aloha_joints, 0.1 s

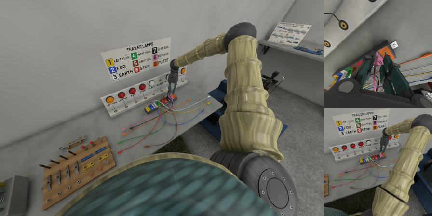R joints 116 42 25 78 -38 -64 -133, 778 -457 91, -24 20 -95, -68 -73 2, 22. Torso joints 699. Base. Head -26 49. Camera 121 -36 745, 59 -29 -76, -44 -90 0
[2.020, 0.726, 0.430, 1.360, -0.669, -1.123, -2.324, 0.20, 0.699, 0.000, 0.000, 0.000, -0.455, 0.855]

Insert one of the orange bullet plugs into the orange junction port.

[2.104, 0.680, 0.352, 1.412, -0.718, -1.113, -2.194, 0.20, 0.699, 0.000, 0.000, 0.000, -0.452, 0.855]
